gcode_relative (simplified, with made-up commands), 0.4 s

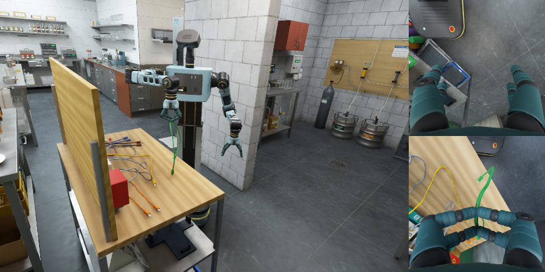R 501 -43 1119, 1 0 -100, -11 99 0, 0, tips 19 -6 108, 19 6 109, -19 7 109, -19 -6 109. L 272 340 834, 0 0 -100, 0 100 0, 112, tips 19 66 131, 19 -66 131, -19 -66 131, -19 66 131. Base. Camera 1660 188 1540, -92 -3 -39, -6 100 5

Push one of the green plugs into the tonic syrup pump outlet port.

T1 G91 G1 X-51.5 Y-39.1 Z-38.8 A-0.3 B0.1 C-11.7 S0.0
T2 G91 G1 X-0.2 Y-0.4 Z0.2
